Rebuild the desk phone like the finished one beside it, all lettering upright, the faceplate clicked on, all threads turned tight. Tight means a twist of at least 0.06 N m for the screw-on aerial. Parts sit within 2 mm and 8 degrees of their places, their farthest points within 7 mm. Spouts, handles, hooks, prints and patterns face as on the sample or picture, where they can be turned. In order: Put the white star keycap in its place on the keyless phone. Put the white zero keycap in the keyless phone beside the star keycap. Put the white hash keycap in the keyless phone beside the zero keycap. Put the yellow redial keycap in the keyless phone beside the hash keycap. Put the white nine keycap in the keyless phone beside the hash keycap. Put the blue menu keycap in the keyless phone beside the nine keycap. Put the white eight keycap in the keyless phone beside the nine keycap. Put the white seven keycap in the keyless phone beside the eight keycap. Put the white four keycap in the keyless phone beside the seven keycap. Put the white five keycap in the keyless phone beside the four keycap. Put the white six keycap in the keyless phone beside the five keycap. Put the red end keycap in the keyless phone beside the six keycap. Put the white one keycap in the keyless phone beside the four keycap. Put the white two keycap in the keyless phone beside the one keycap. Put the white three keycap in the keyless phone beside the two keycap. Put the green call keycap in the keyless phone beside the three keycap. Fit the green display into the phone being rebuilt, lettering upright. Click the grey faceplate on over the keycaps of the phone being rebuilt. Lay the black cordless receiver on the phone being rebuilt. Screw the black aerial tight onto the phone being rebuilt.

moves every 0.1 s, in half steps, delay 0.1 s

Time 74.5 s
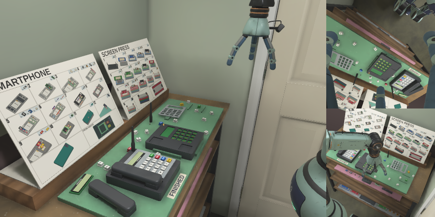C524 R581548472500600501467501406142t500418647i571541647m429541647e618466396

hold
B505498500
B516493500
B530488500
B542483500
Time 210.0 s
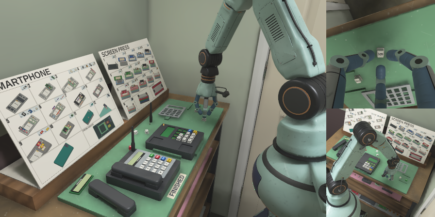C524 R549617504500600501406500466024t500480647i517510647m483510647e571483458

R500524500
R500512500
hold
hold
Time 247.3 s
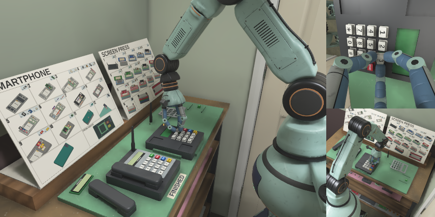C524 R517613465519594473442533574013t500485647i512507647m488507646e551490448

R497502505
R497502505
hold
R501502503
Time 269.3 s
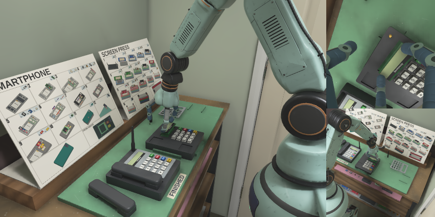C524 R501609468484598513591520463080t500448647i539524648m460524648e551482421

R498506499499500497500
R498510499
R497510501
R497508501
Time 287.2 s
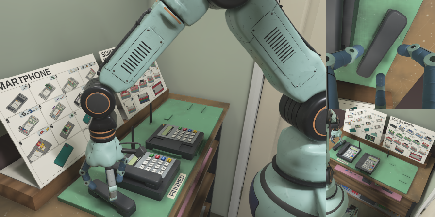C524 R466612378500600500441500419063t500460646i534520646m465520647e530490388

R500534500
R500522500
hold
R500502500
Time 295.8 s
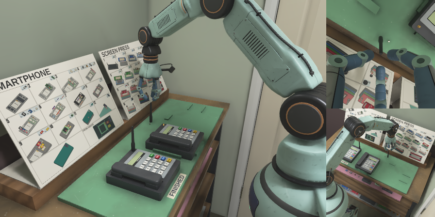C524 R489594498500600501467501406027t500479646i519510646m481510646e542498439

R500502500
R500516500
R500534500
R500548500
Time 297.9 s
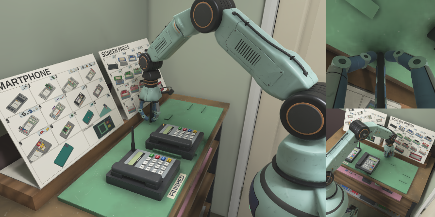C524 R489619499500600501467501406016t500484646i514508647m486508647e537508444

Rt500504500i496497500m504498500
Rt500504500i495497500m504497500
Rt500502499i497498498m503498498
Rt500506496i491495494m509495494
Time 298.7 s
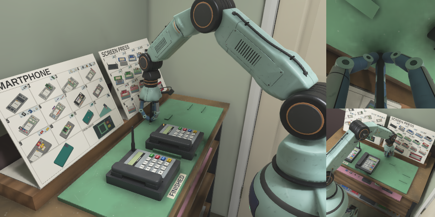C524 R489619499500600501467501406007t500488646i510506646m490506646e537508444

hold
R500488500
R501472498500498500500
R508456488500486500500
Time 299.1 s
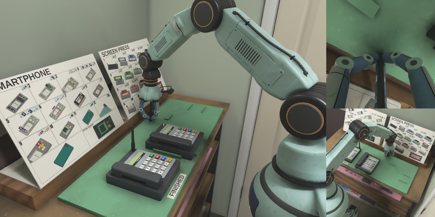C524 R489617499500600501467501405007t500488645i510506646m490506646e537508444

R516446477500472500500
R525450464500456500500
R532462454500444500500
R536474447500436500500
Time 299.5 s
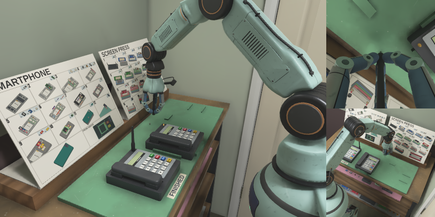C524 R493607492500600501493501400007t500488645i510506646m490506646e541499439

R536484447498434499500
R536496447498436499500
R533506452500442500500
R521518469500462500500
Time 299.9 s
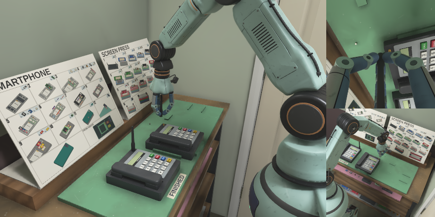C524 R501604481499600501541501409007t500488645i510506646m490506646e547489431

R509526487498484499500
R502520497498494499500
hold
R500502500
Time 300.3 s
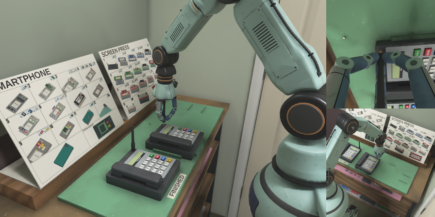C524 R503608478500600501552501415007t500488645i510506646m490506646e547488430

hold
hold
hold
R500502500
R500506500
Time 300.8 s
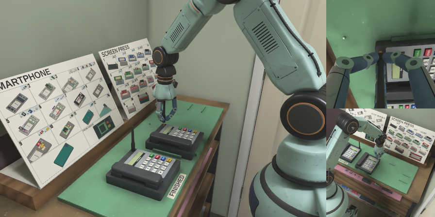C524 R503609478500600501552501415007t500488645i510506646m490506646e547488430

R500508500
R500510500
R500508500i486490491m514491491
R499508502
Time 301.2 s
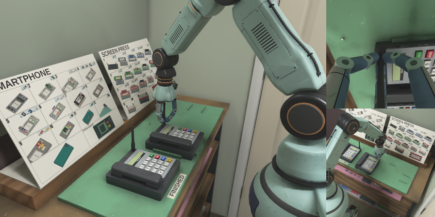C524 R503610478500600501552501415007t500488645i510506646m490506646e546489431

R499506502
R500504500
R500502500
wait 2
R500502500500544500500
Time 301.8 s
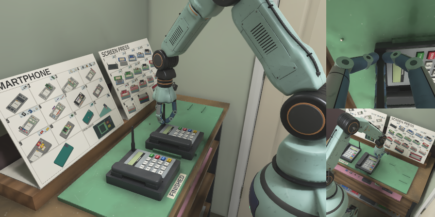C524 R503611478500600501552501415007t500488645i510506646m490505646e546490431

R500502500500588500500
R500502500500602500500
R500502500500604500500
R500502500500602500500
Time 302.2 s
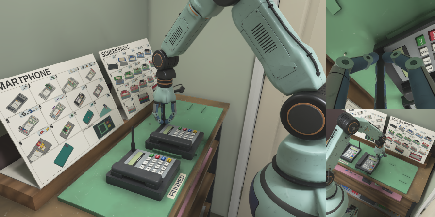C524 R503612478499600501502501400007t500488645i510506646m490506646e546490431

R500502500500602500500
R500502500500604500500
R500502500498604499500
R500502500498604499500
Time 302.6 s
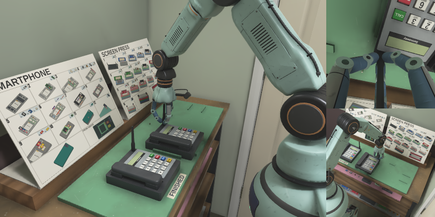C524 R503612478500600501432501427007t500488645i510506646m490506646e546490431

R500502500500602500500
R500502500502604501500
R500502500500604500500
R500502500500602500500
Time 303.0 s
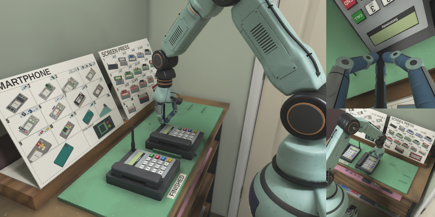C524 R503612478500600501400500498007t500488645i510506646m490505646e546490431

R500502500500602500500
R500500500500602500500
R500502500500604500500
R500502500500604500500
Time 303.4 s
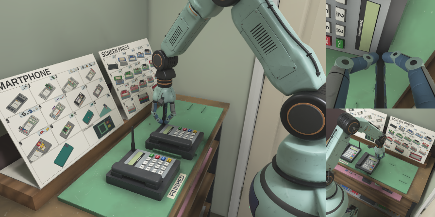C524 R503612478500600501427500569007t500488645i510506646m490506646e546490431

R500500500502604501500
R500500500502602501500
R500502500500602500500
R500502500499604502500
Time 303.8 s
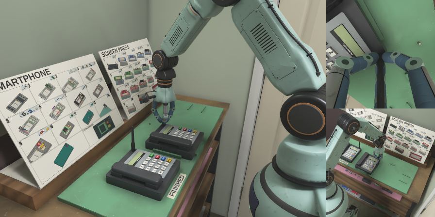C524 R503612478500600501497499600007t500488645i510506646m490506646e546490431

R498500499500602500500
R498500499500602500500
R500500500500604500500
R500500500500604500500
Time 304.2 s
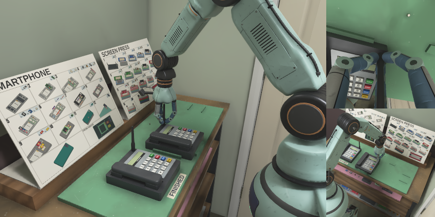C524 R503612478500600501569500573007t500488645i510506646m490506646e546490431

R500500500500604500500
R500500500500604500500
R500500500500604500500
R500500500500602500500
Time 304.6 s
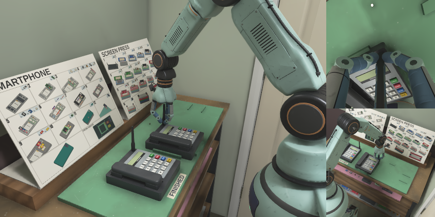C524 R503612478500600501600500502008t500488645i510505646m490506646e546490431

R499500502500596500500
R499500502500558500500
R500500500500522500500
hold
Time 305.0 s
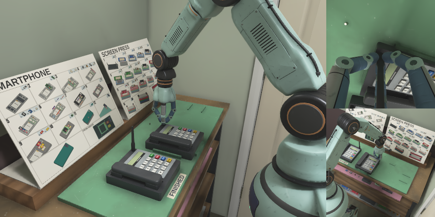C524 R503612478500600501582501442008t500488645i510506646m490506646e546490431

hold
Rt500509496i489493493m510493494
Rt500503499i496497498m504498498
Rt500499500i501500500m499501500
Rt500497500i503502500m497502500
Rt500496500i503502500m497502500
hold
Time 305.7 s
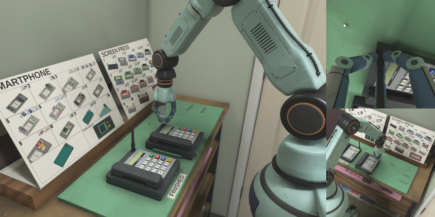C524 R503612478500600501581501441012t500486646i512507646m488507646e546490431

Ri503501500m498501500
Rt500499500i502501500m498501500
R500500500500492500500t500499500i502501500m498501500
R500500500500456500500
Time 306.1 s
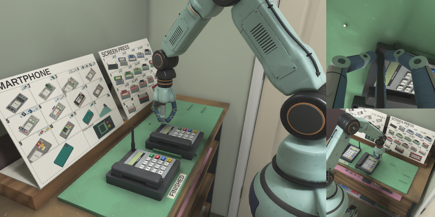C524 R503612478500600501581501441018t500483646i515508646m486508646e546490431

R500500500500418500500t500499501
R500500500500402500500
R500500500500398500500i500501500
R500500500500396500500m499500501
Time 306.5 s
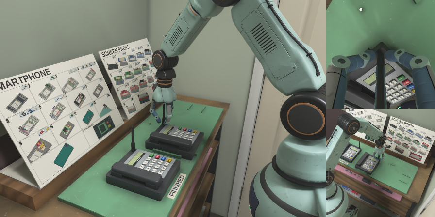C524 R503612478500600501600500498020t500482647i516509646m485509646e546490431

R500500500500398500500
R500500500500398500500
R500500500500396500500
R500500500500396500500
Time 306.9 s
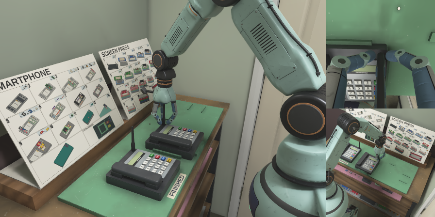C524 R503612478500600501572499569021t500482647i516509646m483509647e546490431

R500500500500398500500
R500500500500398500500
R500500500500398500500
R500500500500400500500
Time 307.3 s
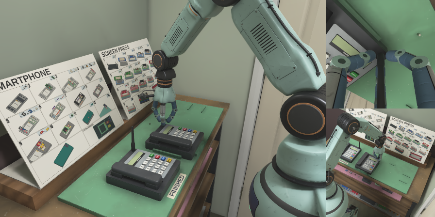C524 R503612478500600501502499600021t500482647i516510646m483509647e546490431

R500500500500398500500
R500500500500396500500
R500500500500398500500
R500498500500398500500
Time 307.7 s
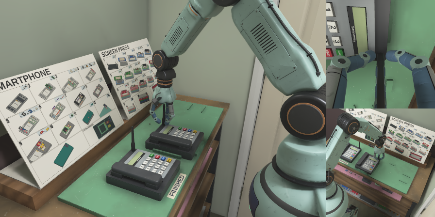C524 R503612478500600501431499572021t500482647i516510646m483509647e546490431

R500498500498398499500
R500500500500398500500
R499502502500398500500
R500500500500398500500
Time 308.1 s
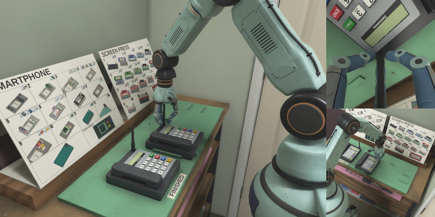C524 R503612478499600501400499504021t500482647i516510646m483509647e546490431

R500500500500398500500
R500500500500396500500
R500500500500398500500
R500500500500398500500
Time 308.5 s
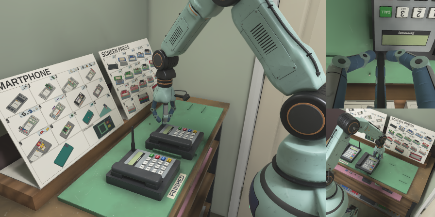C524 R503612478500600500427500432021t500482647i516510646m483509647e546490431

R500500500502396501500
R500500500502398501500
R500498500500396500500
R500498500501396498500
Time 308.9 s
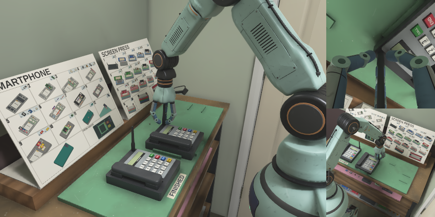C524 R503611478499600501496501400021t500482647i516510646m483509647e546490431

R500500500500404500500
R500500500500442500500
R500500500500480500500
hold
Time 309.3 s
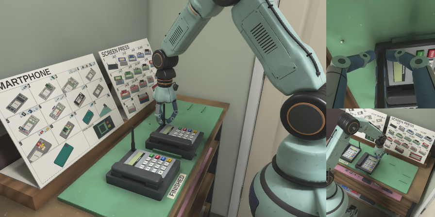C524 R503611478500600501549501413021t500482647i516510646m483509647e546490431

hold
Rt500506500i496498501m505497500
hold
Rt500506499i496497500m506497499
Rt500506499i495496499m506497499
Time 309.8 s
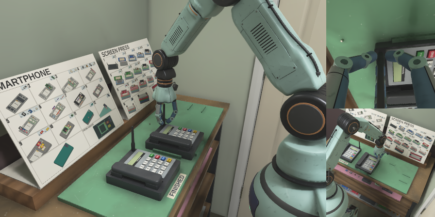C524 R503611478500600501550501413015t500486647i514508647m486507647e546490431

Rt500501500i495497500m505497500
Rt500501499i498499499m502499499
Rt500506496i492496495m508496495
Rt500512494i487492491m514493491
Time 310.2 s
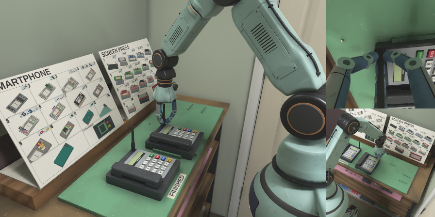C524 R503611478500600501550501413010t500487647i512507648m489506648e546490431

R500500500500508500500t500514493i484491489m517491489
R500500500500544500500
R500500500500582500500
R500498500500600500500
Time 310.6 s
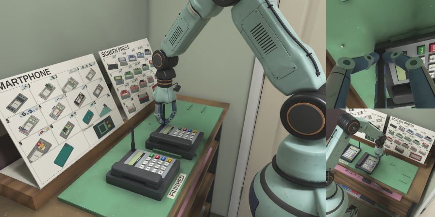C524 R503612478500600501528501404007t500489646i511506646m490506646e546490431

R500498500500602500500
R500500500500602500500
R500500500500602500500
R500500500500602500500
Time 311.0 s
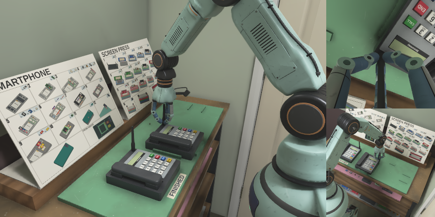C524 R503612478500600501453501412007t500489646i511506646m490506646e546490431

R500500500500602500500
R500500500500604500500
R500500500500602500500
R498500499500602500500
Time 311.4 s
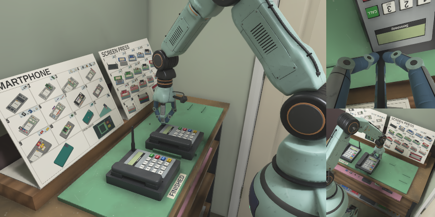C524 R503612478500600501405500470007t500489646i511506646m490506646e546490431

R498500499500602500500
R500500500500604500500
R500500500499602502500
R500500500499602502500
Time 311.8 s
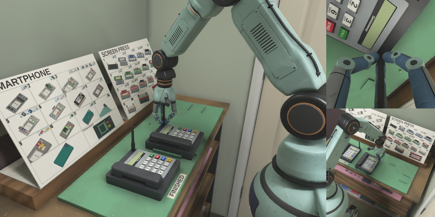C524 R503612478500600501411499546007t500489646i511506646m490506646e546490431

R500500500500604500500
R500500500500602500500m515490490
R500500500500602500500
R500500500500604500500
